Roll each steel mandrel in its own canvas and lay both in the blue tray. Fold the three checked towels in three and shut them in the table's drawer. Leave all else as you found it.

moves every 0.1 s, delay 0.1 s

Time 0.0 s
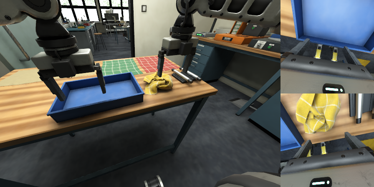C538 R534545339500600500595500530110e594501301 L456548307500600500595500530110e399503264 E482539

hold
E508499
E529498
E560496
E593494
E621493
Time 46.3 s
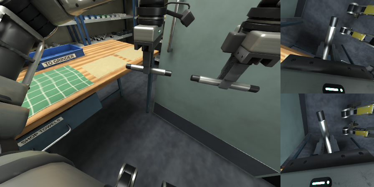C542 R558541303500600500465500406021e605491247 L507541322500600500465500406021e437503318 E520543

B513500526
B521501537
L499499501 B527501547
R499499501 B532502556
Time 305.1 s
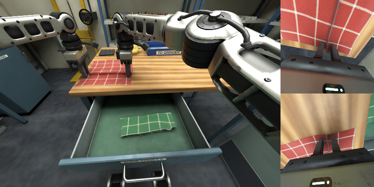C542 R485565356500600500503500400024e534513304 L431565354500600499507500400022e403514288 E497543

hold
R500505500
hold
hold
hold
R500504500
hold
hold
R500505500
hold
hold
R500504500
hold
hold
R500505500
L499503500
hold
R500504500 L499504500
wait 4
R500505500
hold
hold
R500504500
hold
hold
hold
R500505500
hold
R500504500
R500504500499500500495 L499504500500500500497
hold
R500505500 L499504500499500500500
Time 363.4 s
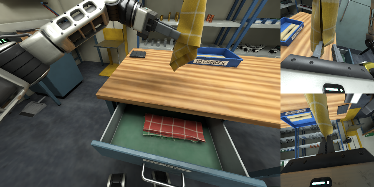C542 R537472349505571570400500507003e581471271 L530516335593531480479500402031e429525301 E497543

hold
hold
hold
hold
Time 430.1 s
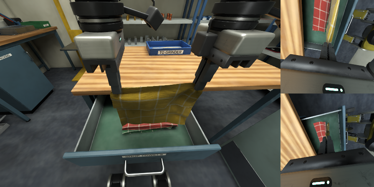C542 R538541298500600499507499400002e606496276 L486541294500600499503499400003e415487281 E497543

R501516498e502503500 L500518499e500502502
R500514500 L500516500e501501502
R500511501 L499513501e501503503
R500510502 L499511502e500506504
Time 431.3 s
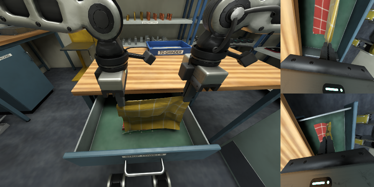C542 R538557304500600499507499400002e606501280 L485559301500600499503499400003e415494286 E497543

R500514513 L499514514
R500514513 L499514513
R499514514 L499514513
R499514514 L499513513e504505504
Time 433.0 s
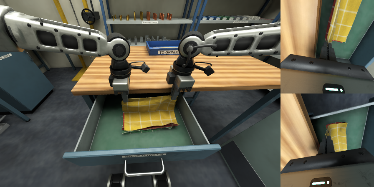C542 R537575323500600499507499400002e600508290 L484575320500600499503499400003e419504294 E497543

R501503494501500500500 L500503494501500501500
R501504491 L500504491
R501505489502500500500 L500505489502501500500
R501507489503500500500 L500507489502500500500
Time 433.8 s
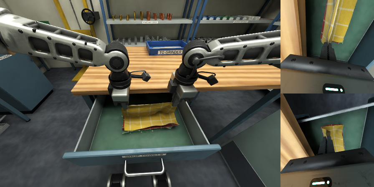C542 R537579316500600505507505400002e603509287 L485580313500600505503505400003e418503293 E497543

R501510490505500500500 L501509491505501501500
R501509491505500500500 L500509490505501500500
R501509491505500500500 L500509490505500500500
R501509490505500500500 L500509490506500500500
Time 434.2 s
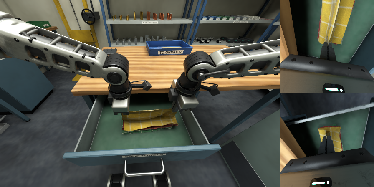C542 R537583312500599513507513401002e605510286 L485584309499599512502512401003e419502293 E497543

R501509490505500500500 L501509491506500501500
R500508491504501500500 L500509491505500501500
R501508492504501501500e500501499 L500510491505500500500
R501509491505500500500 L500510491506500500500
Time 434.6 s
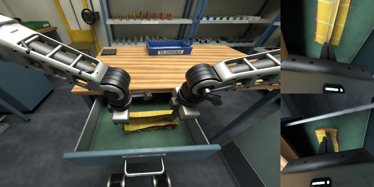C542 R538588307499598520506520402002e606512286 L485588304499598522502522402003e422502294 E497543

R501509491505499500500 L500509491506500500500
R501509491505500500500 L500509491505500501500
R500508492504500500500 L500509492505500501500e512500504
R500507494503500500500 L500507494505500500500e510500503
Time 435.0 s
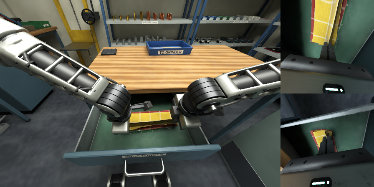C542 R538591304499596527506527404002e606513286 L485592301499596529502529404003e425503295 E497543

R500505496502500500500 L500505496503500500500e506500502
hold
R500501500501500500500
R500500500
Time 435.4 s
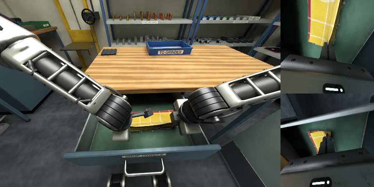C542 R538593302499595530507530405002e606515287 L485594299498594533502533406003e428503296 E497543

hold
hold
L499500500501500500500
hold
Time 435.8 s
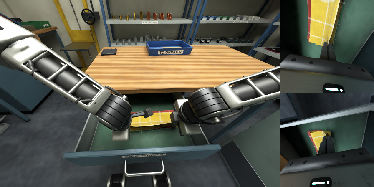C542 R538593302499595531507531405002e606515287 L485594299498594533502533406003e428503296 E497543

hold
L500500500
R501499501 L500499500
R500497502499500500500 L500497502498500500500
R500494504497500500500 L500494504497500500500
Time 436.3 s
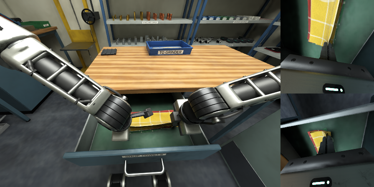C542 R538593302499595531507531405002e606515287 L485594299498594534502534406003e428503296 E497543

R500490507496500500500 L499490507496500500500
R500487509495500500500 L499486509494500500500
R500486510495500499500 L499485511493500500500
R499486511495500499500 L500485512494500500500
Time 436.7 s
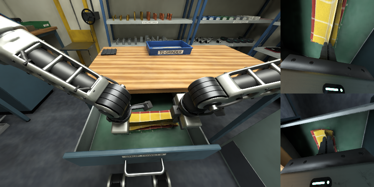C542 R538588305499597524507524403002e607512285 L485589302499597526502526403003e422501293 E497543

R499486511495500500500 L500485511494500500500
R500485511495500500500 L499485511494500500500
R500485512495500500500 L499485512494500500500
R499486513495500500500 L499486512494500500500
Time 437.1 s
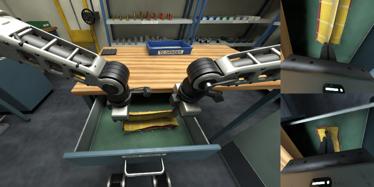C542 R538583310499598518507518402002e606510285 L485583306499598518502518402003e420500292 E497543

R500487513495500499500e495492502 L499488512495500500500
R500489512496500499500 L499490513496500500500
R499491513497500500500 L499491513496500500500
R499493514497500500500 L499493514497500500500
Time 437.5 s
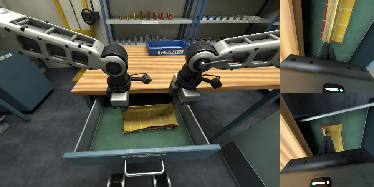C542 R537577315500599510507510401002e604507286 L485578312500599510502510401003e418500291 E497543

R500494513497500500500 L499494514497500500500
R500495513497500500500 L500495513e504499501
R500496511 L500496511498500500500
R500498508499500499500 L499498509
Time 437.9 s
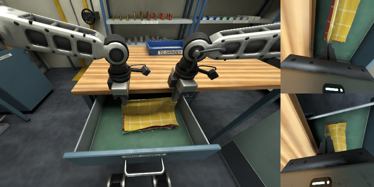C542 R537574321499600506507506400002e602507288 L484575317500600506502506400003e419501292 E497543

R500502505 L499502506
R500505502 L500506503
R500506501 L500508501
R500506501 L500507501
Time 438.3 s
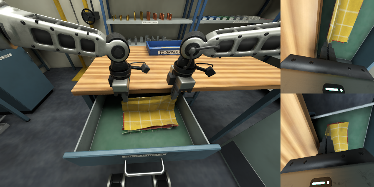C542 R537575323500600505507505400002e600507289 L484576320500600505502505400003e419502293 E497543

L500504501
hold
hold
hold
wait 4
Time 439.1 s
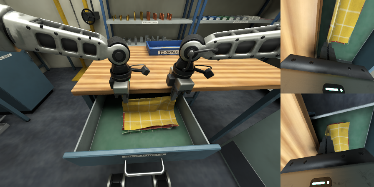C542 R537576323500600505507505400002e600508289 L484577321500600505502505400003e420503293 E497543

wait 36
R500502499 L499503499
R500505497 L499505498
R500508496501500500500 L500507496501500501500
R501509496 L500509495
R501508494502500501500 L500509494502500500500
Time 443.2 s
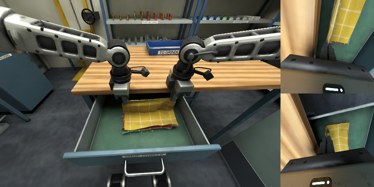C542 R537578322500600506507506400002e601509289 L484579320499600506502506400003e420503293 E497543

R500508493503500501500 L500508493502500500500
R501508492504500500500 L500507492503500500500
R501508491504500500500e503498497 L500507491504500500500
R501507490504500500500 L500508490505500500500
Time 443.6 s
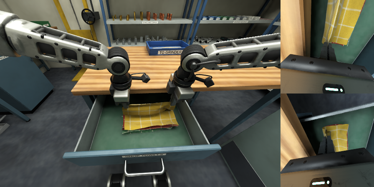C542 R537582319499599511507511401002e603510288 L484583316499600510502510401003e419504293 E497543

R501507490504500500500 L500508490505500501500
R501508490504500500500 L501508490504500501500
R500508489504500500500 L500508489504500500500e504496499
R500508489504500500500 L500508488504500500500
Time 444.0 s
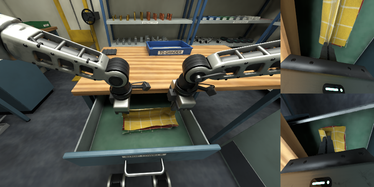C542 R537586315499599517507517402002e604511287 L485587312499599517502517401003e420503293 E497543

R501508489504501500500 L500508488505500500500
R501508489503501500500 L501508488505500500500
R501508488503500500500 L501507488504500500500
R501507488504500500500 L500507488504500501500
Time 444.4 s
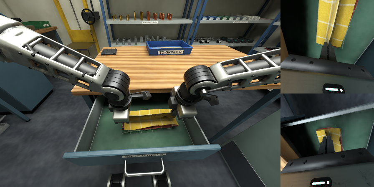C542 R538589310499597522506522403002e605512287 L485590307499597524502524403003e423502294 E497543

R501507487504500500500 L500507487505500501500
R501507487504500500500 L500507486505500500500
R501506488503500500500 L500506486504500500500
R501505491503500500500 L500505489503500500500
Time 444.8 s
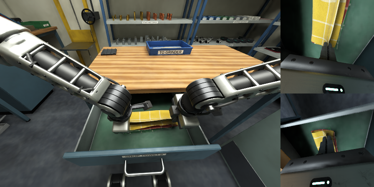C542 R538592305499596528506528404002e606514287 L485593302499595530502530405003e425502295 E497543

R501503494 L500503493503500501500
R500502497 L500502497
hold
R500500500
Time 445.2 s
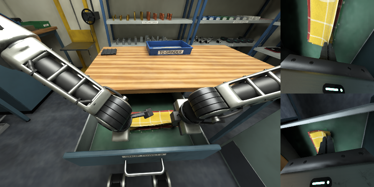C542 R538593302499595530506530405002e606515287 L485594298498594533502534406003e428503296 E497543

hold
hold
hold
R500500500499500500510 L500500499499500500510
R500500499498500500516e499496500 L500500499498499499516
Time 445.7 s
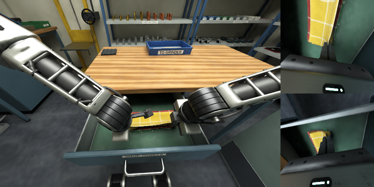C542 R538593302499595530506530405002e606515287 L485594298498594533502533406008e428503296 E497543

R500499498496500500500 L501499499496499499500
R500499497494500500500 L502499498495500499500
R500499495492500500500 L501500496494500500500
R500499492491500500500 L500500493493500500500
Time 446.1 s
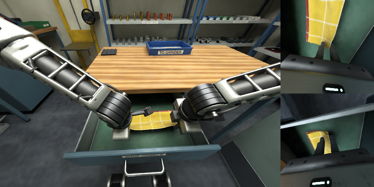C542 R538593301499598521506521402018e606514287 L486594297499597526503526404019e426503295 E497543

R500499490491500500500 L501499490491500499500e496499498
R501499489491500500500 L501499489490500499500
R501498490491500499500 L501498490491500500500
R501497491492500499500 L500497492492500500500
